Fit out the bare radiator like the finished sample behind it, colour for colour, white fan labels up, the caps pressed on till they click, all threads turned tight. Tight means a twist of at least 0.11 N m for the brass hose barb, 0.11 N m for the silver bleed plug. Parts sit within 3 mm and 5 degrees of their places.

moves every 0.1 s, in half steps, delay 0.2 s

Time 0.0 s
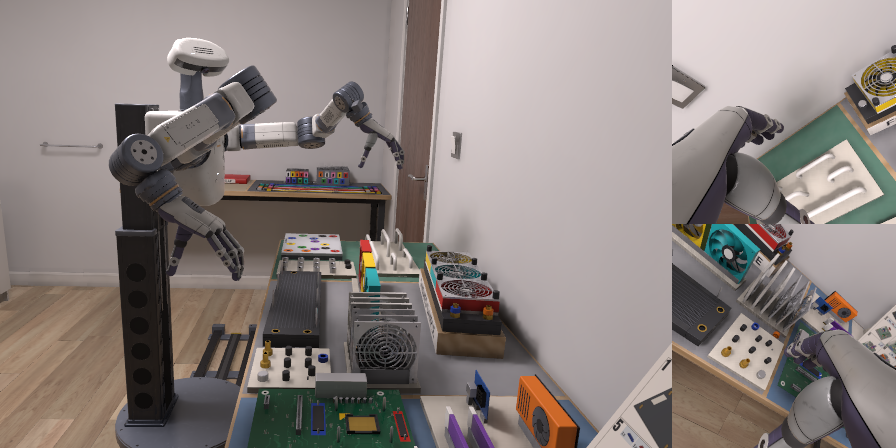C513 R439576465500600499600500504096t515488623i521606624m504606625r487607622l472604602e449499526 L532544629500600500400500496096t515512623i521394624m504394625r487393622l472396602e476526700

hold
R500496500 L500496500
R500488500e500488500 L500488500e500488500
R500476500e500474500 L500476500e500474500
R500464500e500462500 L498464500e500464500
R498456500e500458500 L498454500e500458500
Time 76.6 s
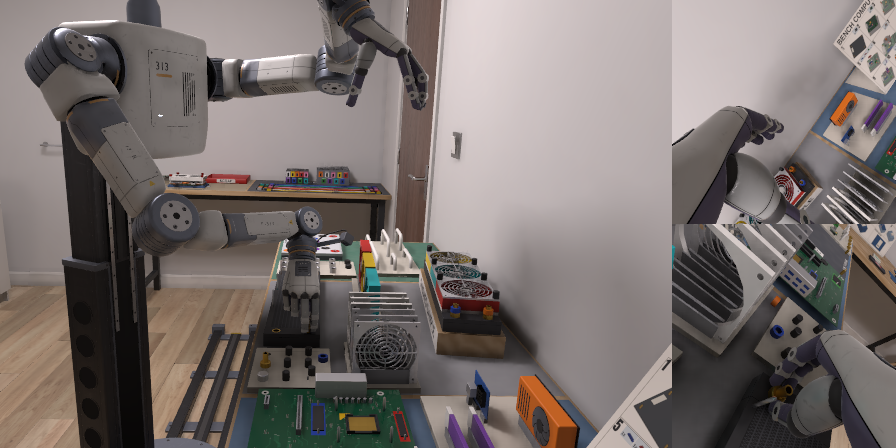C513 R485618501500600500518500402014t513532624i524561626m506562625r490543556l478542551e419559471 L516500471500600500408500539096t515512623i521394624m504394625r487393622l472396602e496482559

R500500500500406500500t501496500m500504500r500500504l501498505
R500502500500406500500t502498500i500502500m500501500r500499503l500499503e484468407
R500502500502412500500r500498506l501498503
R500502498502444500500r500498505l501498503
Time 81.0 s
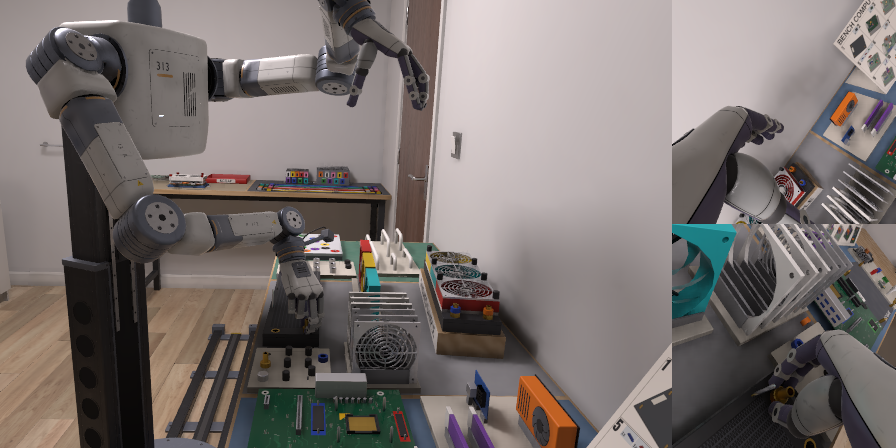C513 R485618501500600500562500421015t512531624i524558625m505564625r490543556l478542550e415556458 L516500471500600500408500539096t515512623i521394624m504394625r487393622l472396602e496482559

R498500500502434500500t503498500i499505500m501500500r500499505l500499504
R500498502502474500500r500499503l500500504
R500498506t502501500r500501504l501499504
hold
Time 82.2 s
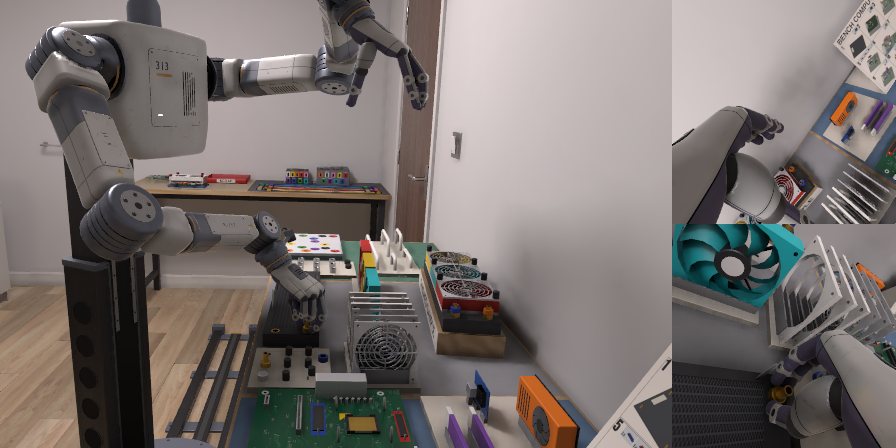C513 R484618501503600499591497459015t515531624i523561625m506562626r490540566l479539559e413551445 L516500471500600500408500539096t515512623i521394624m504394625r487393622l472396602e496482559

Rt501516495i499494498m499491496r500500498l500500498
Rt502526490i498489496m499487494r500500497
R498502500500508500500t503528488i498487495m499485493r500500497l501500497
R500502500500522500500t502525490i498488495m500486493r500500497
R500502500498532500500t502520493i498490496m500488495r500500497l501501498
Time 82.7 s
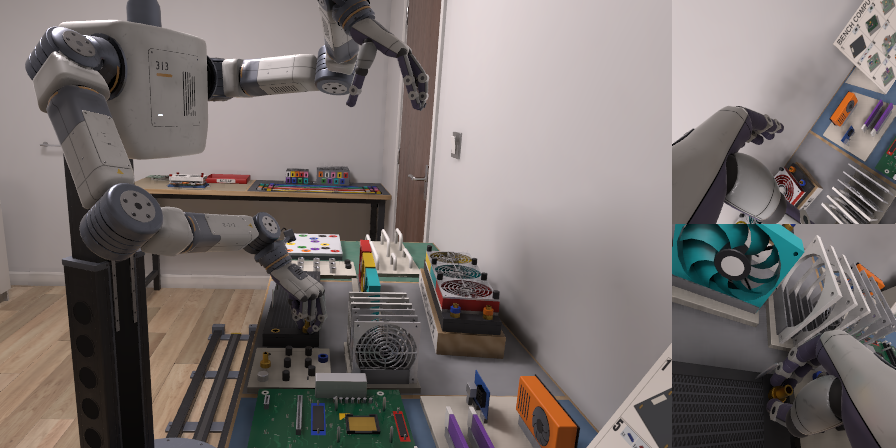C513 R484618501503600499591497459011t515534624i523560625m506561625r490540563l479539557e412551445 L516500471500600500408500539096t515512623i521394624m504394625r487393622l472396602e496482559

R500502500498536500500t503523491i498489496m499486494r500500497l500500498
R500502500500536500500t505526489m498484492r500500497l500500498
R500502500500536500500t506528488i498488495m499483492l500500498e509512534
R500502500500536500500t508527489r500501498l500501498
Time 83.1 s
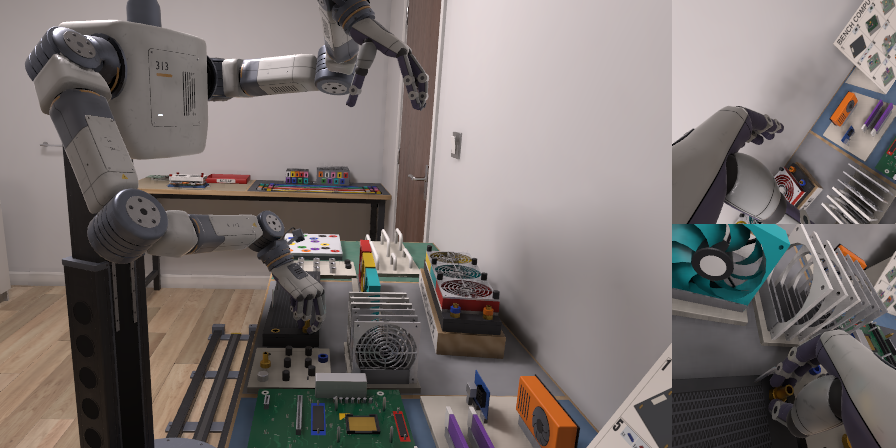C513 R484618501503600498579497439011t512534624i524558625m506561626r490540560l479539555e413555452 L516500471500600500408500539096t515512623i521394624m504394625r487393622l472396602e496482559

R500502500500536500500r500501498l500501498
R500502500500536500500t510527489
R500502500500536500500
R500502500500528500500t511528488i497490496m497482491r499501499l500501499
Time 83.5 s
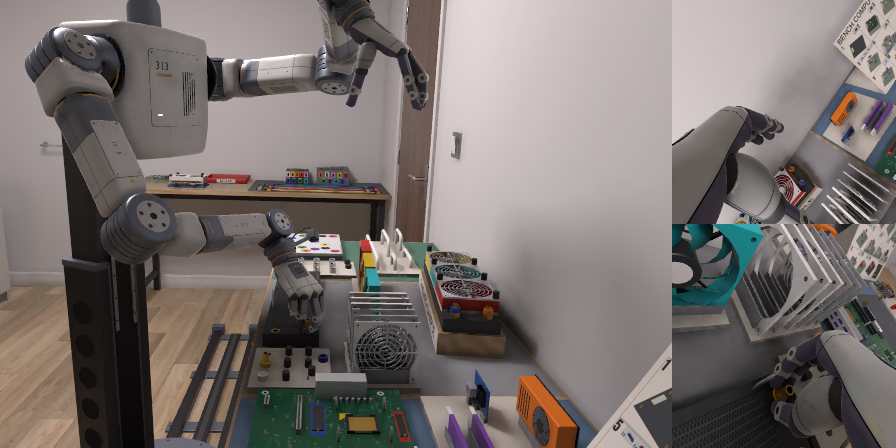C513 R484618501502600498561497421010t510534623i524557624m508562626r490541557l478540552e415557460 L516500471500600500408500539096t515512623i521394624m504394625r487393622l472396602e496482559

hold
R498502498500504502500t515527488m497481490r500502499
hold
hold
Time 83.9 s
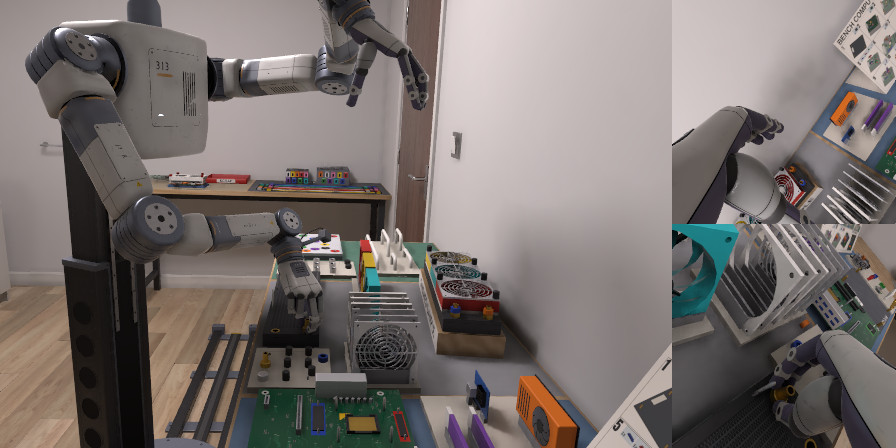C513 R485618501502600497548496412009t509535623i524556624m507562626r490542556l478541551e416558464 L516500471500600500408500539096t515512623i521394624m504394625r487393622l472396602e496482559

R498502498500514500500t516528488m499481491
R498502498500526500500
R498502498500520500500
Rt516527488i497489496m501483492
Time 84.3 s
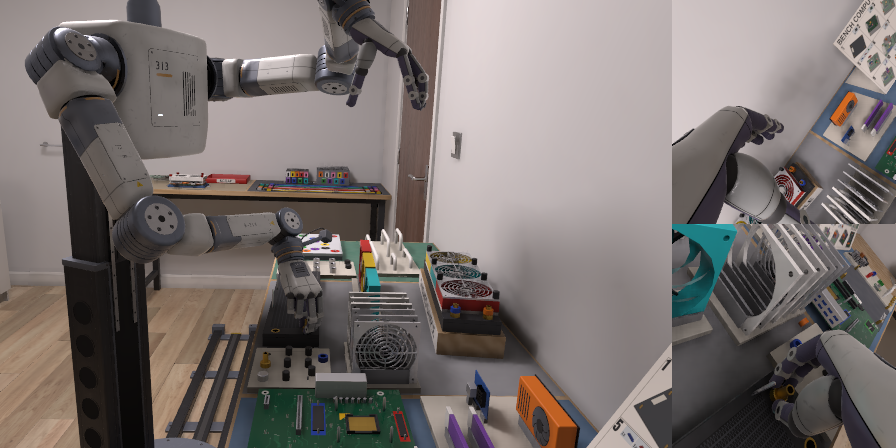C513 R484618501501600497542497409009t510535623i524557624m504561625r490543556l478541551e416559467 L516500471500600500408500539096t515512623i521394624m504394625r487393622l472396602e496482559

hold
hold
R500502498500512500500e508498508
R500502498500522500500t515527488i496487495m500482491
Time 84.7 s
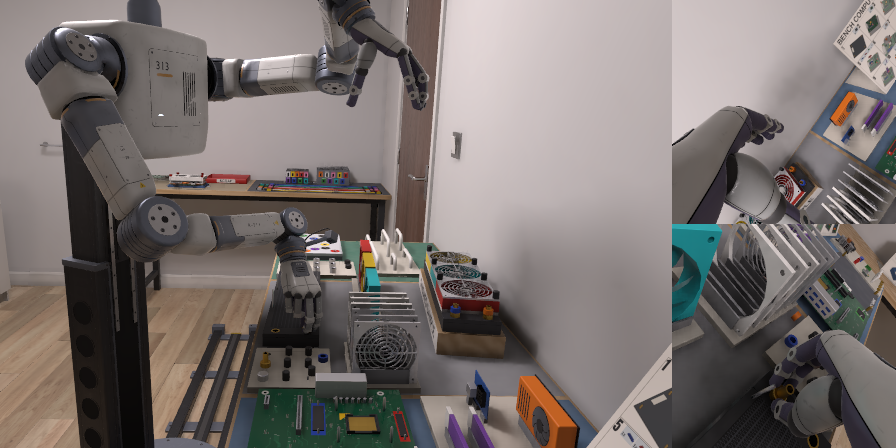C513 R484618501501600497537497407009t512535623i524558625m505561626r490543556l478541551e416559468 L516500471500600500408500539096t515512623i521394624m504394625r487393622l472396602e496482559

R500502498500526500500
R500504498500526500500
R498504498500518502500i498490496m498480490
R494504502500506502500t494517492i499491496m499484492
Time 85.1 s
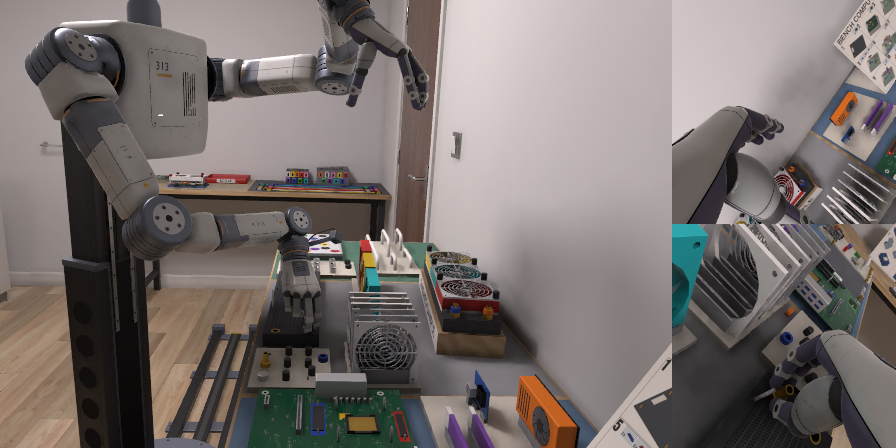C513 R485617501502600497523497403004t521539622i523555624m507561626r490543556l478541551e418559472 L516500471500600500408500539096t515512623i521394624m504394625r487393622l472396602e496482559

R496502508
Rt492513494m501489495
Rt495513495
R500500510t494505498i499493498m499494497r499499502l500499501
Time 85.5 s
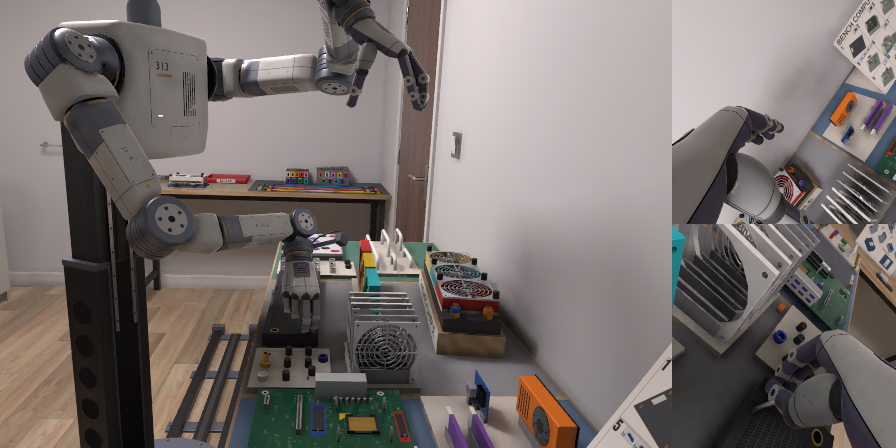C513 R485618500501600496517496402000t527548619i523556624m507555624r490543556l478541551e418559473 L516500471500600500408500539096t515512623i521394624m504394625r487393622l472396602e496482559

R502500510t492490503i500503500m500504500r500499504l501498506
Rt490479505i500509501m500511501r500497507l501498505
Rt489476505i500509500m500511501r500498507
R498502506t487475505i500506501m499508501r500499505l500500502
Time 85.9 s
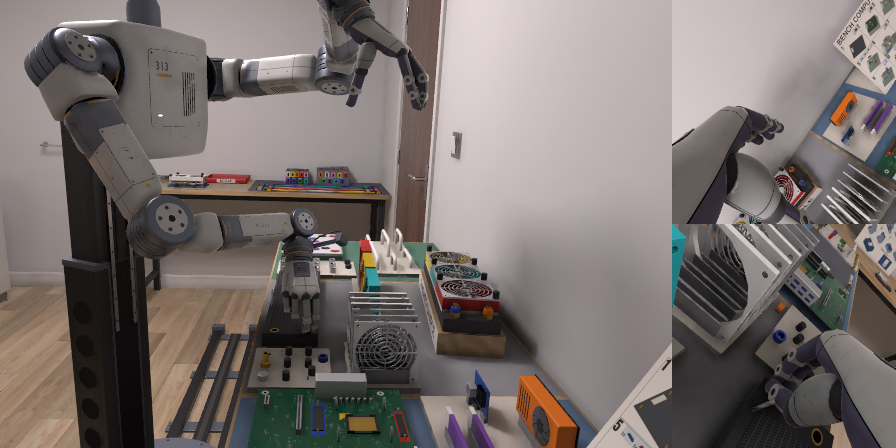C513 R485618500501600496517496402000t526548619i523559625m507558624r490542559l479540554e419559473 L516500471500600500408500539096t515512623i521394624m504394625r487393622l472396602e496482559

Rt487476504m500502500r500500502
Rt491487501r500500502l500500502
hold
R496500500504494502500l500500502
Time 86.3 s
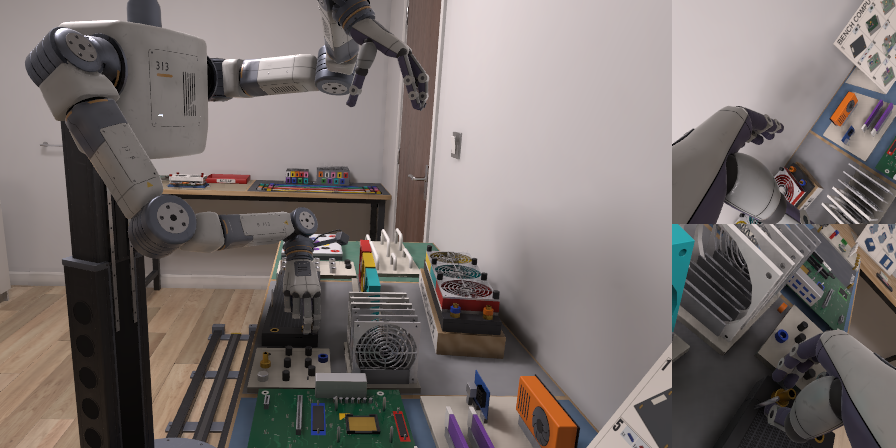C513 R485617501501600496518496402027t514525624i523567626m506567625r490540565l478539557e419559473 L516500471500600500408500539096t515512623i521394624m504394625r487393622l472396602e496482559

R492498502508484502500t497496500
R494498500506450502500t499499500l501500501
R498498498502412500500t504506500e480482409
R500498498500394500500t505508500
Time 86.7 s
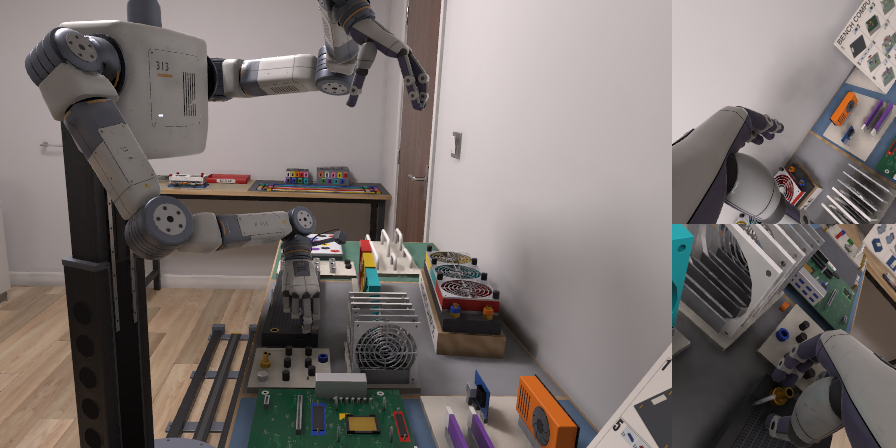C513 R484617502500600500527500404033t510518625i523567626m507567625r490540566l478539559e416559467 L516500471500600500408500539096t515512623i521394624m504394625r487393622l472396602e496482559

R500500498500390500500e481458391
R500500500500390500500
R500500500500398500500e490444410
R500500500502436498500
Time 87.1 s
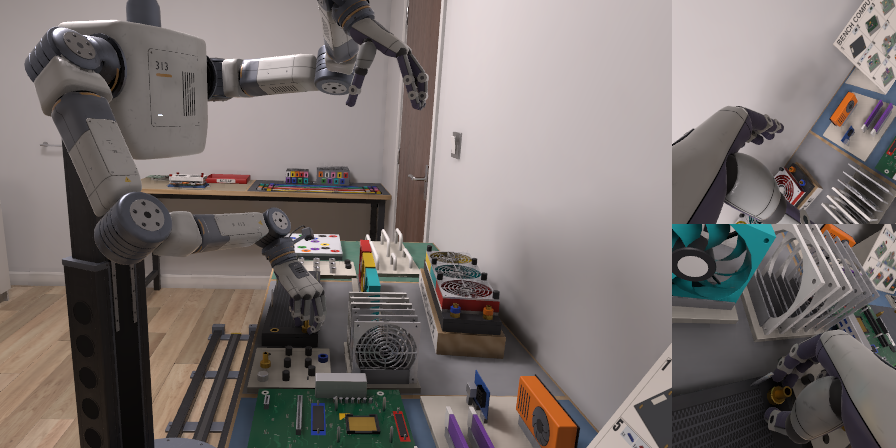C513 R484617501499600500586500449026t514526625i523567626m507567625r490540566l479539560e412551446 L516500471500600500408500539096t515512623i521394624m504394625r487393622l472396602e496482559

R500500500502474498500
hold
hold
R502500500500502496500t500505500i500494500m500495500
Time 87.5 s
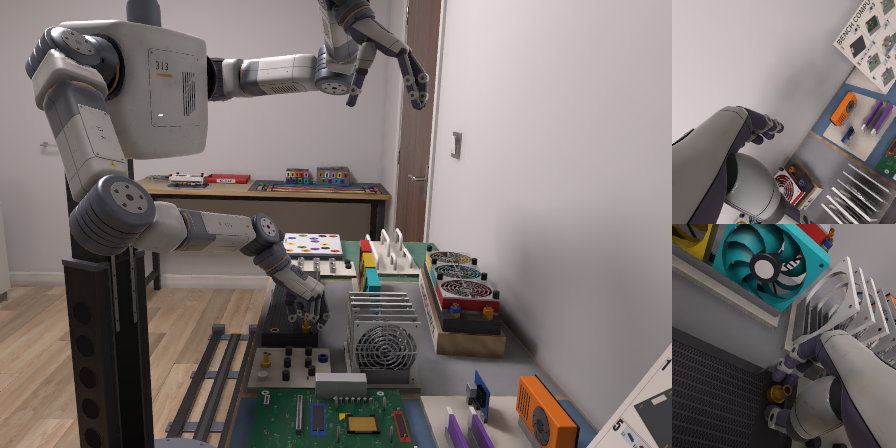C513 R483618501500600500599500487025t515526625i523567626m507567625r490540566l479539560e412546439 L516500471500600500408500539096t515512623i521394624m504394625r487393622l472396602e496482559

R500502500500500494500
R498502500500500496500t500505500i500493500m500495500
Rt500506500i500493500m500495500
Ri500498499m500499500
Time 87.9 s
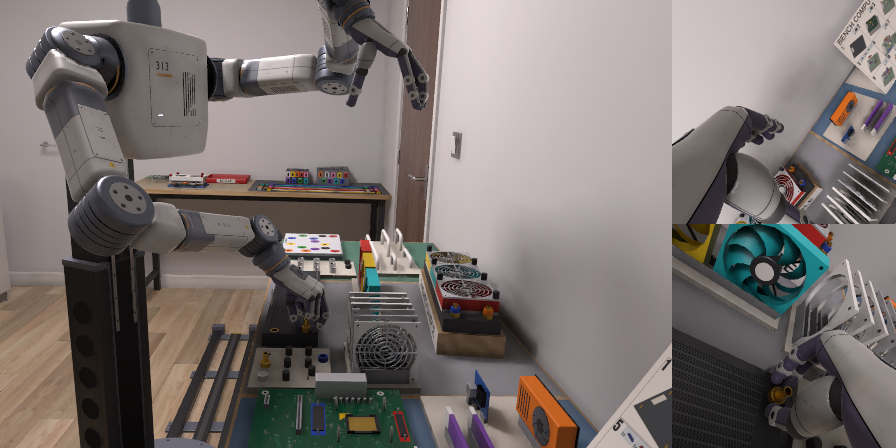C513 R483618501503600500599497487017t515530625i524561626m507563625r490540566l479539560e411547439 L516500471500600500408500539096t515512623i521394624m504394625r487393622l472396602e496482559

Rt501506498i499495498m499497499
Rt502517494i498490496m499492496r500500498l500500498
R500504500500502500500t503527489i497485495m499487494r500500497
R500502500500514498500t504529487i497484493m499486493r500500497l501500497
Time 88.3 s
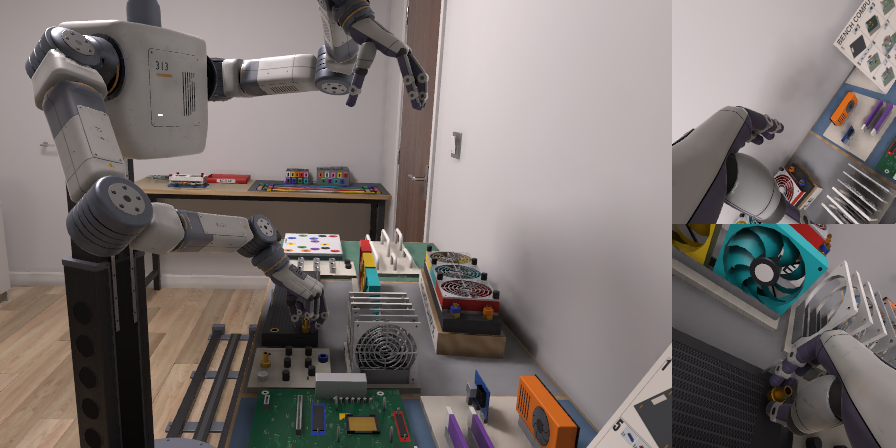C513 R483617501503600500599497486013t515532625i524559626m506561626r490540566l479539560e411547439 L516500471500600500408500539096t515512623i521394624m504394625r487393622l472396602e496482559

R502502500500526498500t504529488i497484494r500500497
R502502500500532500500r500500497l501500498
R502502498500532500500r500500497l500500498e507516528
R502502498500532500500r500500497l500500498
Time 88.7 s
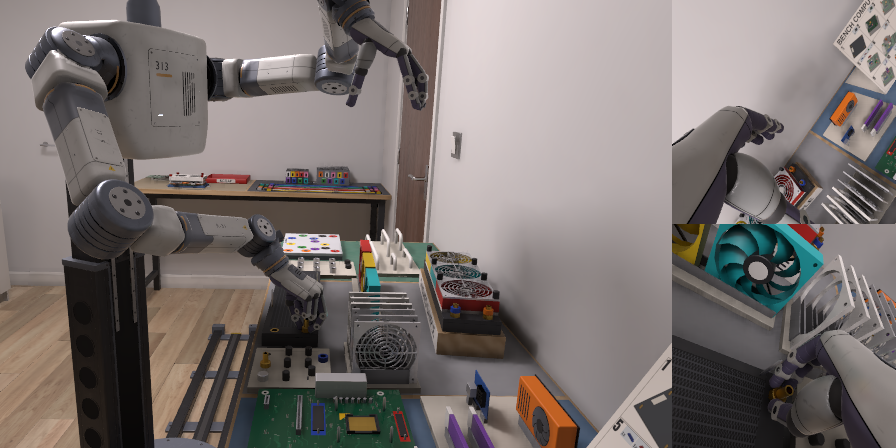C513 R483618502504600500597496474010t513533624i524557625m505560625r490540562l479539556e410550442 L516500471500600500408500539096t515512623i521394624m504394625r487393622l472396602e496482559

R500502498500534500500
R500502498498534500500t509529487m500486493r500501497l500501498
R500502498498532500500
R500502498500532500500
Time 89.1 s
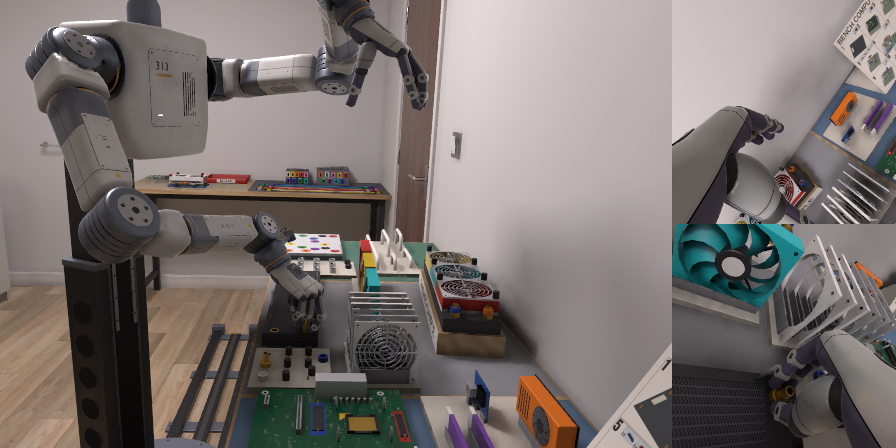C513 R484618502503600499588497452009t510534624i524556625m505561625r490540559l479539554e411554449 L516500471500600500408500539096t515512623i521394624m504394625r487393622l472396602e496482559

R500502498500530500500t513528488m500484492r499501499l500501499e509510528
R500502496500520502500
hold
Rt516528488m498482492r500501499l500501499
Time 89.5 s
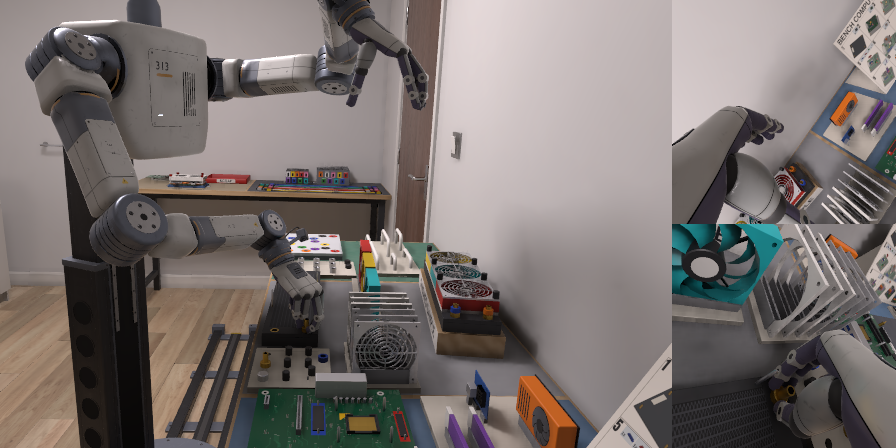C513 R484618502503600498576496435009t508535623i524555625m507562625r490541557l479541552e413556454 L516500471500600500408500539096t515512623i521394624m504394625r487393622l472396602e496482559

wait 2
Rt517528488r500501499 Lr500502500
Li501500500m501500500r500520501l501508504
Li502500500r501552487l503537506
Li502500500m502500500r502561457l507561486
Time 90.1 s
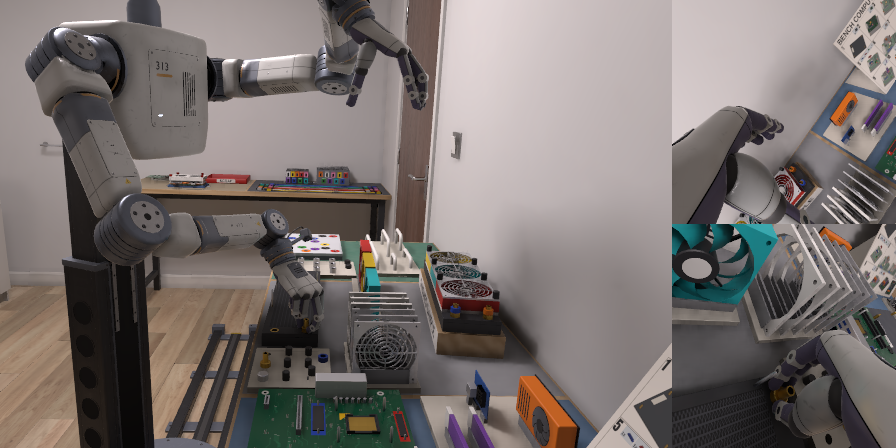C513 R484618502502600498575497433009t510534623i524555625m507562626r490542556l478542551e413556454 L516500471500600500408500539096t515512623i521394624m504394625r488395622l472396602e496482559

Rt516529488m498481491 Lr502539448l506551460
Lr502512463l504524457
Lr501501489l500503472
Lr500500498l500500492
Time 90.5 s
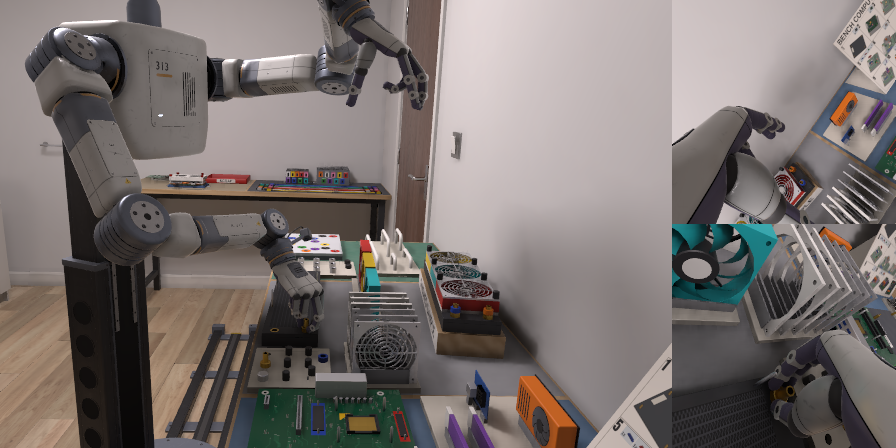C513 R484617502502600498575497433009t512534624i524555625m508562626r490543556l478542551e413556454 L516500471500600500408500539096t515512623i523394624m506394625r490460575l479461578e496482559

Rt512522491i497491496m498485493 Lt500495501i500507501m500506500r500500497l500499496
Rt504508498i499497499m499495498 Lt500488501i500515501m500512500
R500502496t500499500i500501500m500501500 L498508498t500486501i501514501m500512500
Rt500497500i500503500m500503500 L482542495500506500500t500487500i501511500m500512500
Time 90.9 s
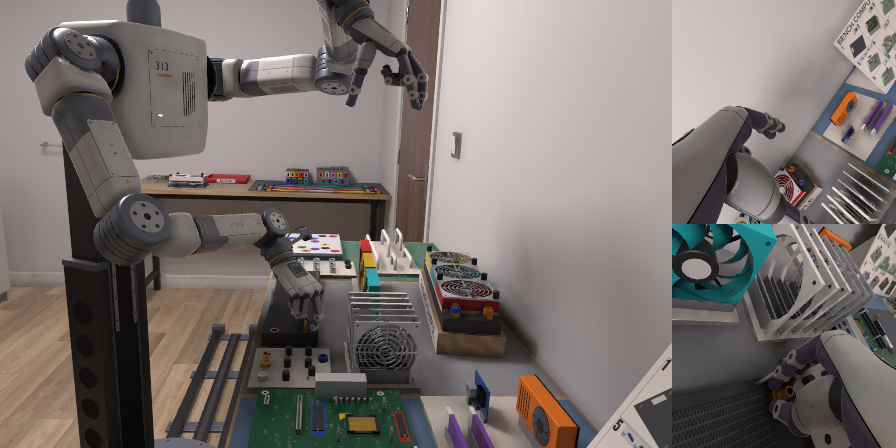C513 R484617502502600498575497433009t512534624i524555625m508562626r490543556l478542551e413556454 L516500471500600500408500539095t515509624i523400625m506398625r490460568l479461561e496482559

R500496496t501496500i500505500m500505500 L464580490500514500500t500488500i500511500m500512500
R500470498t502492500i500512500m499508500r500500503l501498503 L457600488500516500500t500487500i500510500m500512500
R498438498t502493500i500512499m499503499r500499503l500499503 L455600488500516500500t500488500i500511500m500512500
R491418486500496498500t502496500i499507500m499500500r500498507l500498505 L454600490500516500500t500489500i500505500m500511500e498556506
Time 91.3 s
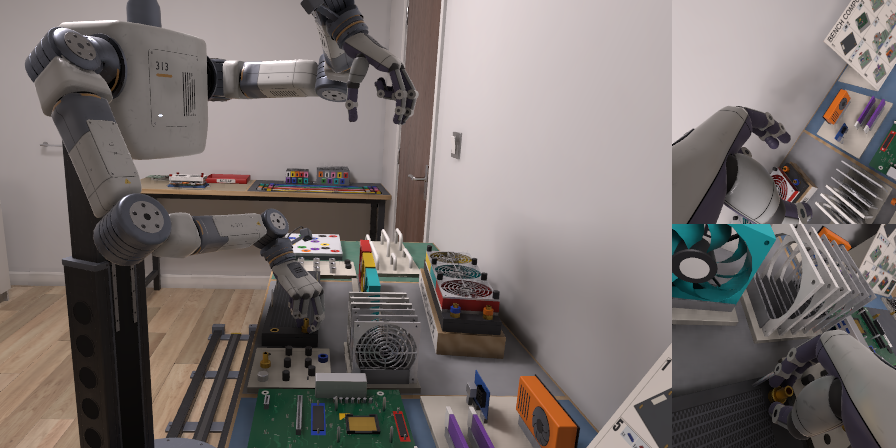C513 R484617501502600498574497433019t512530624i524560625m508567626r490543556l478542551e413556454 L511511470500600500411500545061t515492624i524417626m506414625r490460566l478461560e497491560

R481416467500490500500t501500500i499501500r500499504l500499503 L454600490500516500500t500498500i500506500m500505500e496552506
R465440437500484502500t501501500m499499500 L454602490500516500500t500498500m500504500e494552506
R452468414500478502500r500500502l501500502 L455602488500516500500t500498500
R448480402500476500500e423448395 L455600486500514500500t501486497i499507498m500508498r500499498l500500498
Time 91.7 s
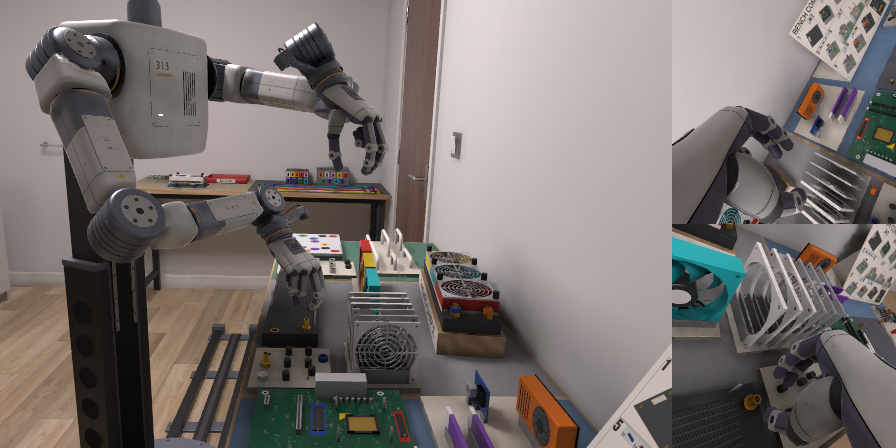C513 R481600496503600498577497437029t514525624i523569625m507569626r490541562l478540556e410550442 L501533468500600500417500555041t515482624i524426626m506426625r490460566l478461560e496503562

R446482400502474502500r500500502e416436397 L453602488500516502500t500496499i500503499m500503499r500500499l500500499
R446482404502474502500r500500502l500500502e410430408 L454598490500516502500t500502500i500499500m500498500l500501500
R446482406500476502500e405424420 L456598490500516500500m500496501r500500501
R446480404500476502500e401418432 L456600490500516500500
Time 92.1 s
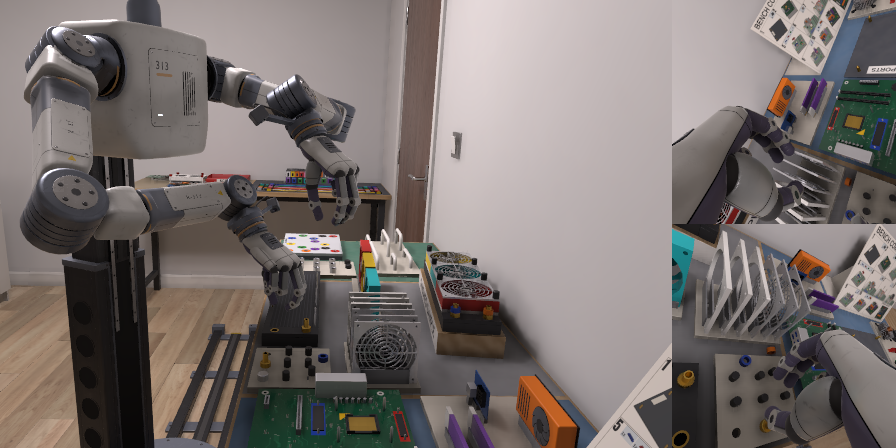C513 R470596476502600499588498452028t515525624i523569625m506568625r490541564l479540558e392538421 L492555465500600500424500565028t516474623i523431625m506431624r490460565l478461559e493515562

R446480402500476502500e399410442 L456600490500516500500
R446482402500476500500e400406454 L456600490500514500500
R446482400500476500500 L454602490498516500500
R446482404502476502500 L456600490498516500500
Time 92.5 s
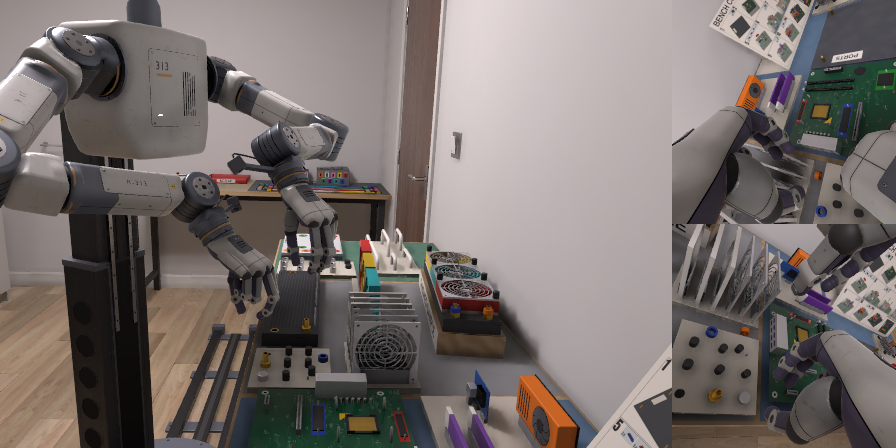C513 R458591455501600499595499468028t515525624i523569625m506568625r490541565l478540559e371519408 L482576463500600501432500573036t515478624i524428625m506428625r490460566l478461559e488525561

R446482404502474502500 L456600490500514500500e467542487
R448484406500476502500 L456598490500514500500e465538483
R452484410500478502500 L458598490500516500500
R470488443502486500500 L468584491498512500500e456552496
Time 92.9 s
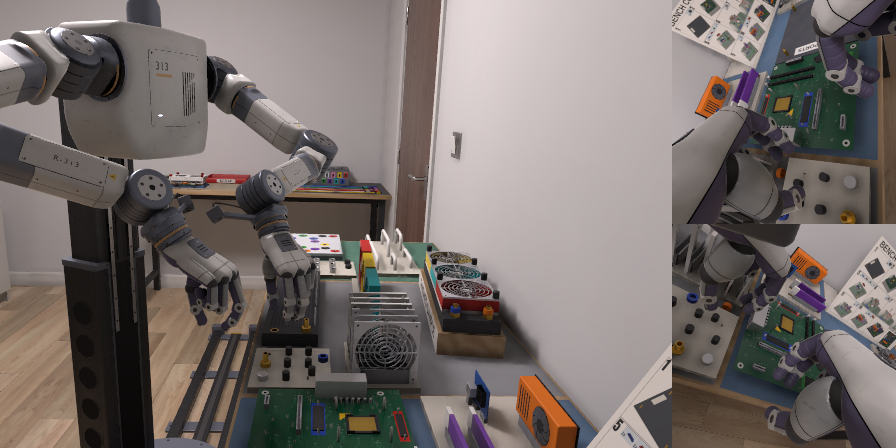C513 R447588434500600500599500486028t515525624i523569625m506568625r490541565l478540559e353501406 L472598460500600500440500580036t515478624i524428625m506428625r490460566l478461559e481535558

L480566495498506500500e454556504
L492536500500504500500e468536505
L498514502e488514503
hold
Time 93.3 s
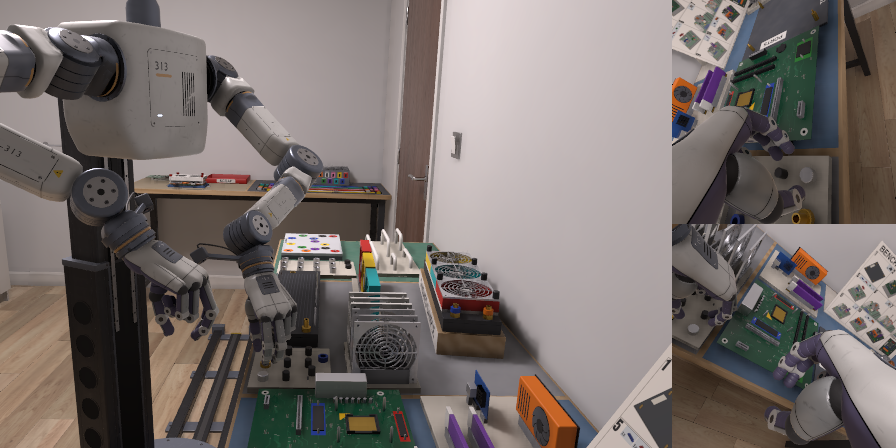C513 R441586424500600501600500494028t515525624i523569625m506568625r490541565l478540559e348496407 L466614459500600500447500585036t515478624i524428625m506428625r490460566l478461559e472545558

hold
hold
hold
hold
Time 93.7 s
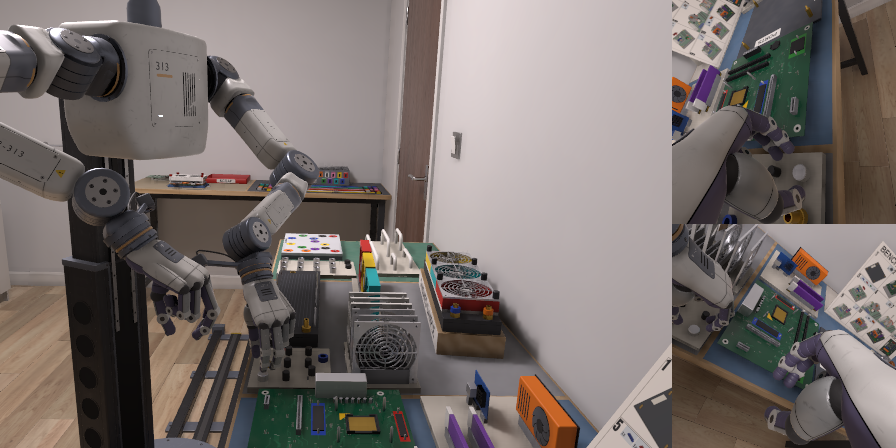C513 R442586425500600501600500494028t515525624i523569625m506568625r490541565l478540559e348496407 L466615459500600500447500585036t515478624i524428625m506428625r490460566l478461559e472545558

R498500500
R498500500
hold
hold
Rt500496500i500504500m500504500 L502512498t500496500i500504500m500505500e486514503
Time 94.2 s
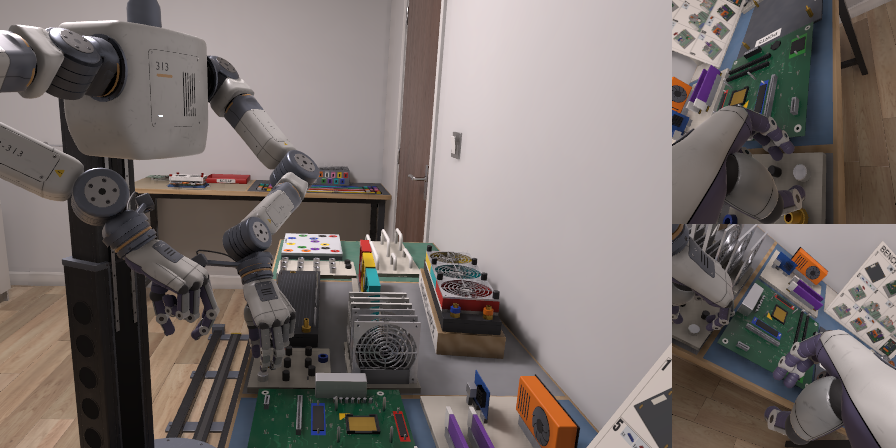C513 R441586425500600501600500494028t515525624i523569625m506568625r490541565l478540559e348496407 L466615459500600500447500585036t515478624i524428625m506428625r490460566l478461559e472545558

L502526498e474526503
L500534500t500496500i500504500m500505500e474522501
L500530498t500497500i500504500m500505500
L500520498t499497500i500504500m500505500
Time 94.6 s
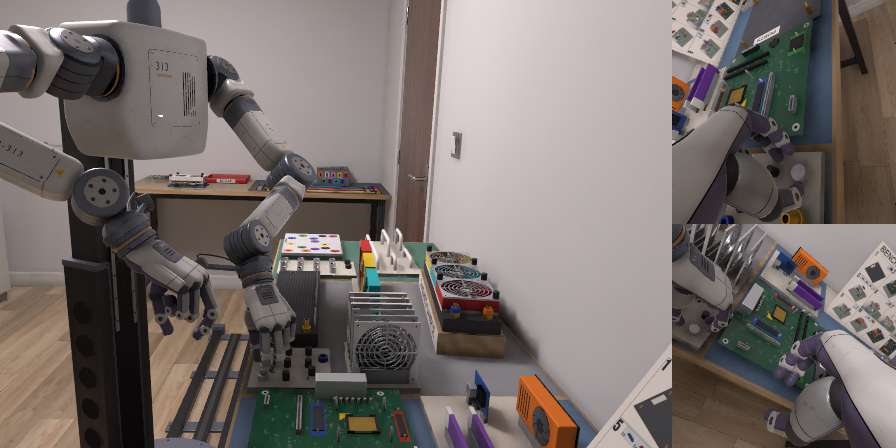C513 R441586425500600501600500494035t515522624i523572625m506572625r490541565l478540559e348496407 L466619459500600500447499585028t515475624i524432625m506432625r490460566l478461559e468548558

Li500504500m500505500
Lt500497500i500504500m500505500
Lt500497500i500504500m500505500
Lt500497500i500505500m500505500
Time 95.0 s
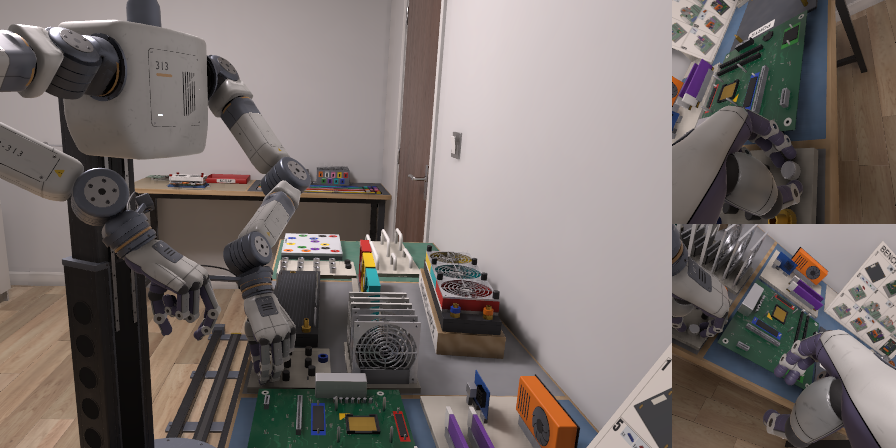C513 R441586425500600501600500494036t515522624i523573625m506572625r490541565l478540559e348496407 L466622458500600500447500585020t515472624i524437625m506438625r490460566l478461559e467549558

R500498502500498500500 Lt500496500i500505500m501500500
R504488510500492500500 Lt500500501i500501500m500501499
R511482520500486500500 L498496502t501492498i499503499m500505498r500500499l501499499
R520498535498476500500 L498470502t502485495i498506497m499509496r500500497l501499497
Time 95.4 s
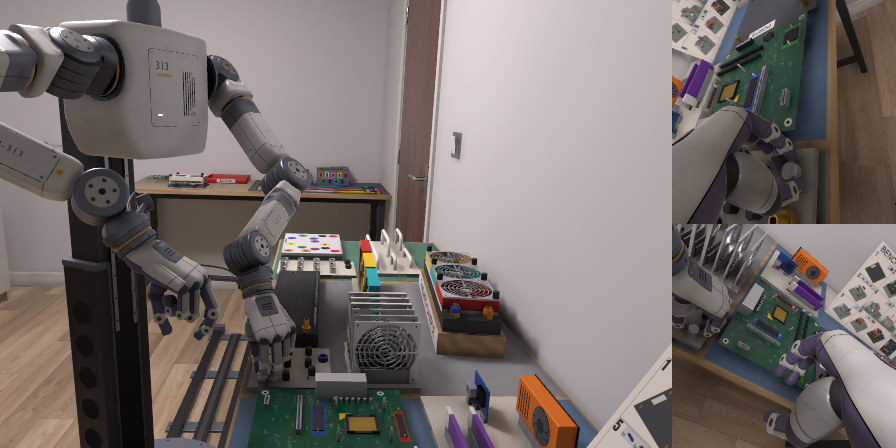C513 R441585425500600501600500496036t515522624i523573625m506572625r490541565l478540559e348495407 L466622458500600500447500585015t515470624i524441626m507440626r490460566l478461559e467549558

R526522549498466500500 L500442504500498500500
R530534553500462500500 L505426524498494500500t501485496i499508498m499509497r500500497l501500497
R530536553500462500500 L510428552500488500500t500485496i499509498m500509497r500500497e540488550
R530538555500462500500 L515454581500482500500i499509497r500500497l500500498e537496570
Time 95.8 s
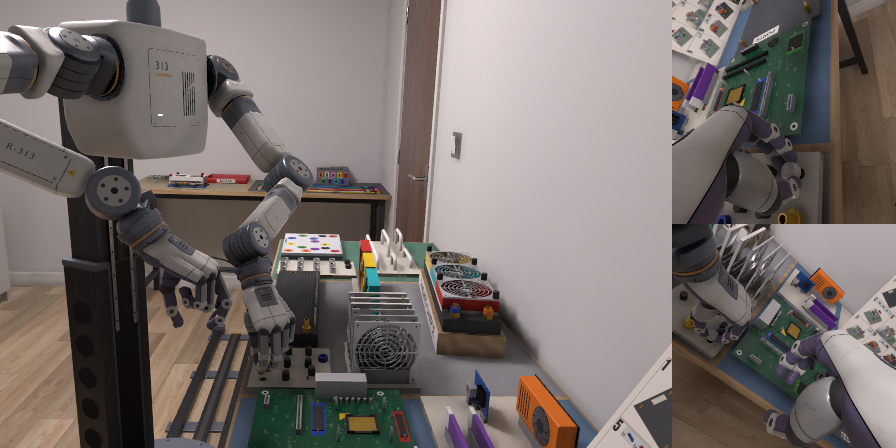C513 R446586433500600500599500516036t515522624i523573625m506572625r490541565l478540559e354500405 L466614459500600500446500584012t516468624i523440625m506442625r490460563l479460557e471548562

R530538555500462500500 L516482603500478500500t501482494i498509496m500510495r500500497l500500498e526506587
R528538555500462500500 L517500613502476500500t501480493i498509496m499511495r500500497l500500498
R528536553500462500500 L517502613502476500500t501479493i498510497l500499498
R528536551500462500500 L517502611500478502500r499499498l500499498
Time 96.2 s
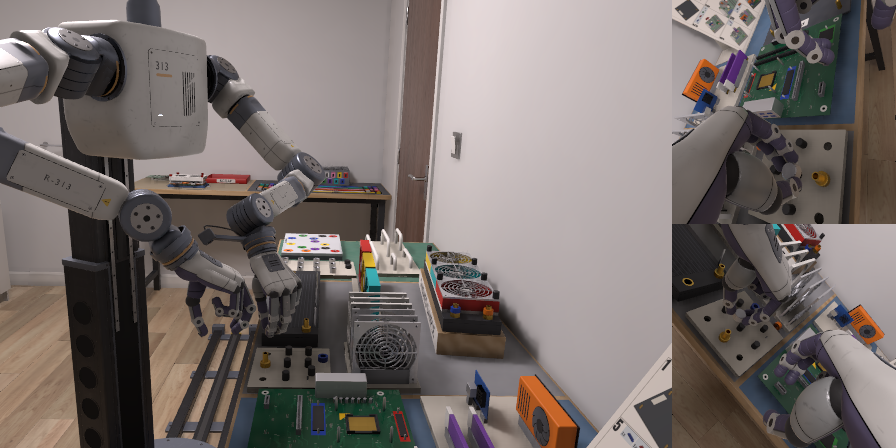C513 R452595445500600500590500543036t515522624i523573625m506572625r490541565l478540559e366508405 L469605478500600499435501576012t515469624i523442625m506442626r491460560l479460554e477548579

R528536553500460500500 L519502611500476502500e504498598
R530536553500460500500 L517502611502476500500e500492594
R530538553500462500500 L517502611502476500500r500499499l500499499e494490594
R528538553500462500500 L515502609500476500500e488488595
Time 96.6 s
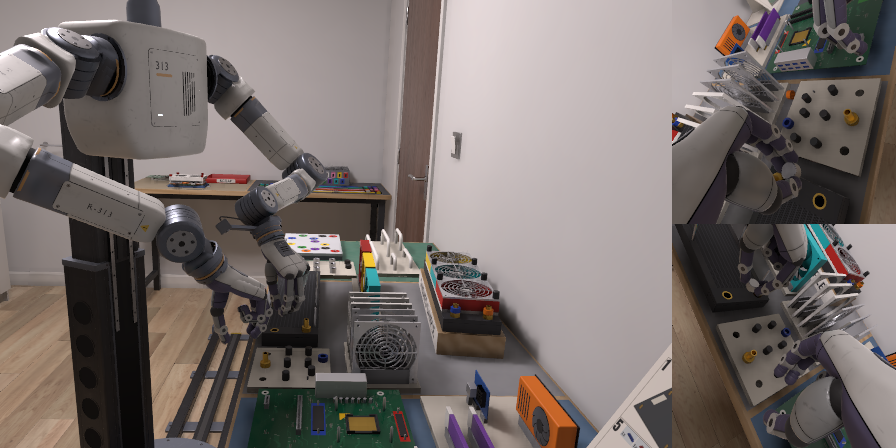C513 R458602456500600500574500567036t515522624i523573625m506572625r490541565l478540559e380515407 L473606501500600499423500564012t515468624i523442626m506442626r490459557l479459552e477549601

R526538551500464500500 L511500612500476500500e486482595
R522540541500470500500 L509500612502478500500t501482494i499508497m500509496r500498499e482478593
R515540531500478498500 L507500610502478500500t501484495i499507497m500508496e478472591
R509526518500488498500 L505502610500476500500t500485495e476466589
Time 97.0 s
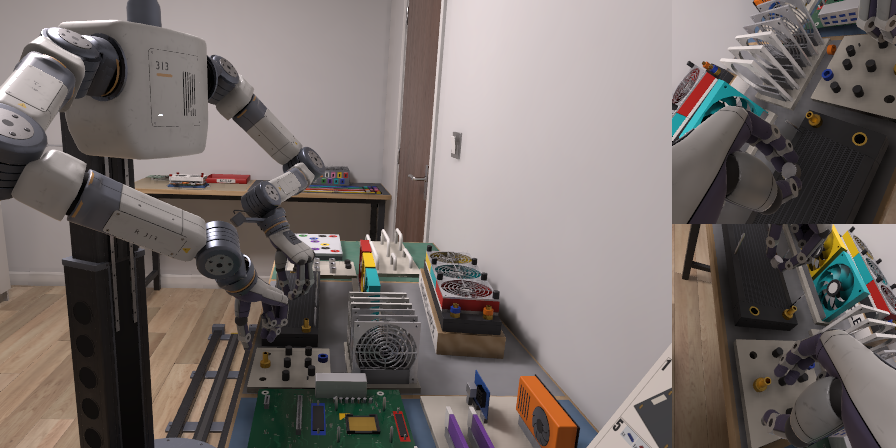C513 R464611467500600500554500584036t515522624i523573625m506572625r490541565l478540559e392524412 L475606526500600499413501549012t515468624i523442626m506442626r490458556l478458551e474545621

L501502610500476500500e474460587
L497500612502476500500e471456583
L493500612502476500500e467450579
L489500611500476500500e467446573
